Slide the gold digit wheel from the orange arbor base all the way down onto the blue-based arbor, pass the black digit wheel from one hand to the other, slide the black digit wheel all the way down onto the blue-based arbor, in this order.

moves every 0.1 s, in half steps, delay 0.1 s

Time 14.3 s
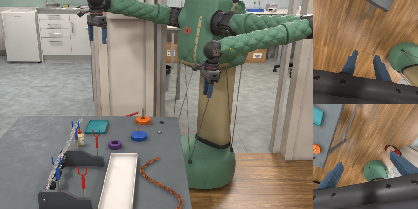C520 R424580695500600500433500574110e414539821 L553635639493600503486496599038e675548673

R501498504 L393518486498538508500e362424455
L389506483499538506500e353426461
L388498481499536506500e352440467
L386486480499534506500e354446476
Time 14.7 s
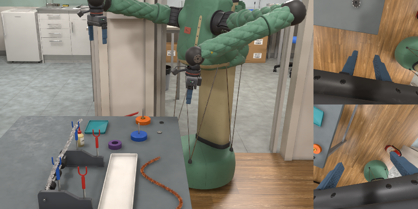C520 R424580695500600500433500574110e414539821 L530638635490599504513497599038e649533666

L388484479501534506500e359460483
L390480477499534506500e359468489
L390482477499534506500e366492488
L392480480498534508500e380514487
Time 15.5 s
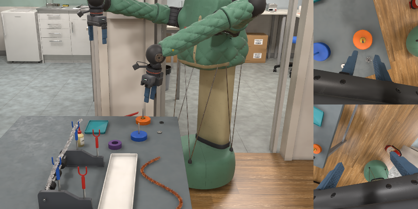C520 R424580695500600500433500574110e414539821 L488633625487599510556499583038e606528662

L474490497500508502500
L494494501
hold
hold
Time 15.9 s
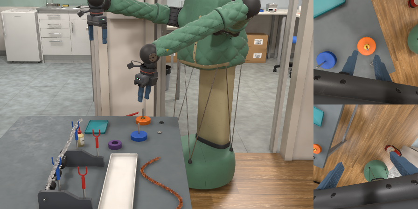C520 R424580695500600500433500574110e414538822 L484632624486598511559500581038e603529662

L500496502
hold
hold
L501492504
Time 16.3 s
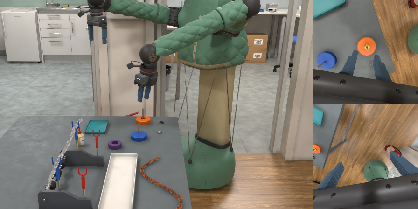C520 R424580695500600500433500574110e414539822 L484632624486598511559500581038e602529662

hold
hold
hold
hold
R499500504
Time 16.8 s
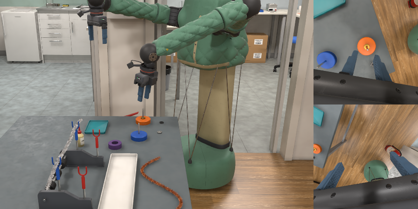C520 R424580695500600500433500574110e414538821 L484632624486598510559500581038e603529662

R499504504e506520483 L501494504e480516500
R501508504e506524483 Le482520500
R501514504e508528481 Le482524500
R502516502e508532481 Le482528500
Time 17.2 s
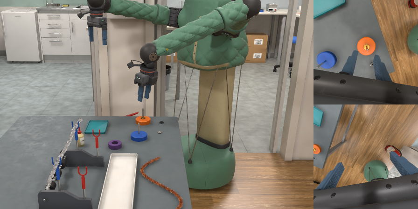C520 R424582695500600500433500574110e414541822 L484631625486598510559500581038e603530663

R500522502e506538481 Le484530501
R500526502e506540483 Le484532501
R501530504e506542483 L500494502e484534501
R501532504e506546483 Le485536501
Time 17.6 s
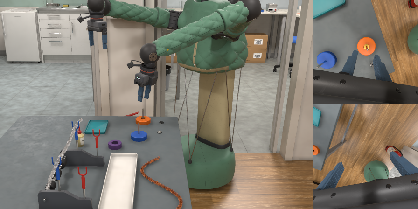C520 R424588695500600500433500574110e414547821 L484632625486598510559500581038e604534663

R501534504e506548483 Le485534503
R499538504e506550483 Le483536503
R499542504e506552483 Le483538503
R500542502e506554483 Le485538503
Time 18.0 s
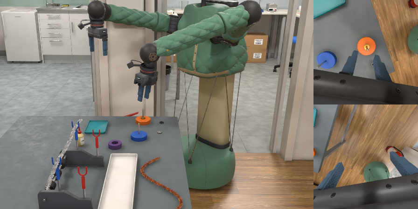C520 R424597695500600500433500574110e414556821 L484631625486598510559500581038e606538664

R502542502e506554483 Le483536503
R501538504e506552483 Le483536503
R501536504e505550485 Le483538503
R500536502e508550483 Le483538503
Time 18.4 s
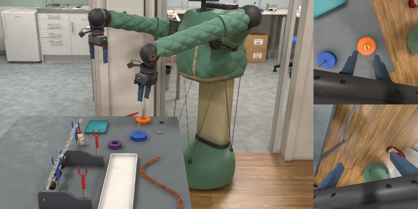C520 R424606695500600500433500574110e414564821 L484631625486598510559500581038e607543666

R502538502e508552483 Le483540503
R502540502e506554483 Le483540503
R501538504e505552485 Le483538503
R499534504e505548485 Le481536502
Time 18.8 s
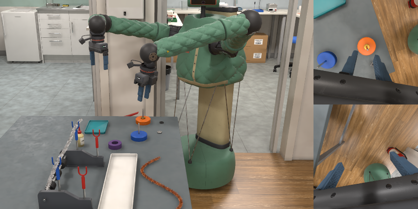C520 R424615695500600500433500574110e414573821 L484631624486598510559500581038e608549667

R499532504e507546485 Le481538502
R500528502e508546483 Le481538502
R502524502e508544483 L502496502e481536502
R502520502e508538483 Le479530502
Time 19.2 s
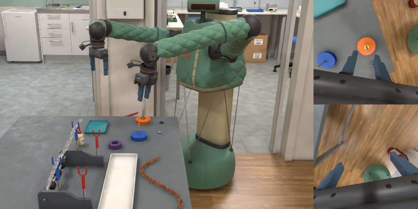C520 R424622695500600500433500574110e414580821 L484631625486598510559500581038e608554668

R501516504e505532485
R501510504 L499498504
R499506504e505518485 Le480520496
R500502502
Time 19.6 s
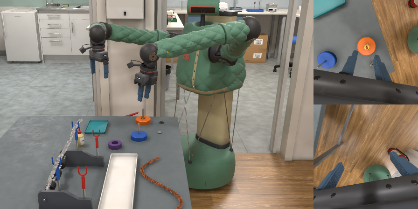C520 R424624695500600500433500574110e414583821 L484631625486598510559500581038e608556668

hold
L502496502
hold
hold
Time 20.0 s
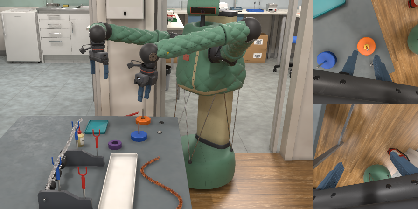C520 R424625695500600500433500574110e414584821 L484632625486598510559500581038e608557668

L499502506501500504500
L496512509506500509500
R502498502 L495526513511500515500
L495536515513500517500
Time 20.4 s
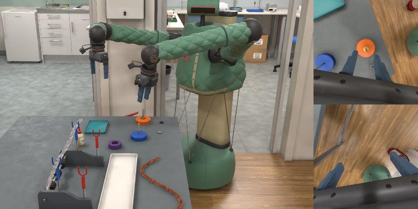C520 R424625695500600500433500574110e414584821 L483635626480597515559500581038e611560667

L498546512509500514500
L498552510504502509500
L499556506
L499550504
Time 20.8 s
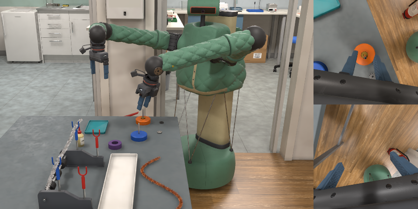C520 R424625695500600500433500574110e414584821 L483646627474595519559500581038e613567664

L501538504
L502524502
L502510502
hold
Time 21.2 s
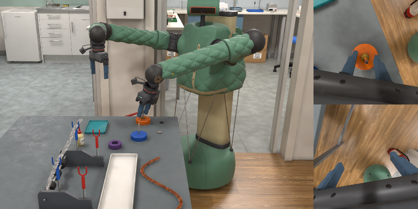C520 R424625695500600500433500574110e414584821 L483652627473595519559500581038e613570663

hold
hold
L499506504500498500500
L499514504
L500512502
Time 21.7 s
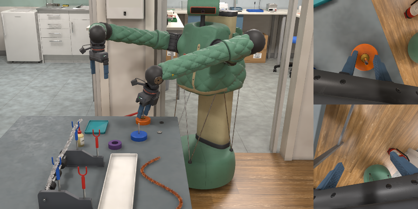C520 R424625695500600500433500574110e414584821 L483654628473595519559500581038e613570663

L500502502
L500498502500500500462
hold
hold
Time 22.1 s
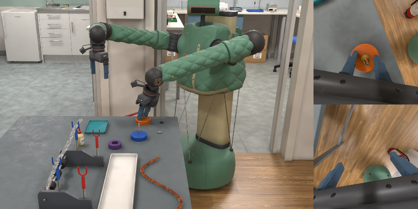C520 R424625695500600500433500574110e414584821 L483655627473594519559500581028e612571663

hold
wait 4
L501482504
L501464504
L499442504
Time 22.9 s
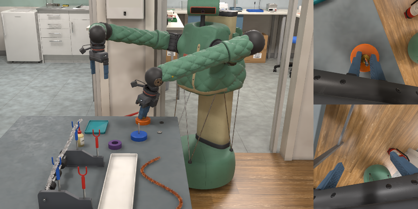C520 R424625695500600500433500574110e414584821 L482653627473594519559500581021e613569663

L500430502
L500426502
L500426500500498500500
L499436487500492500500
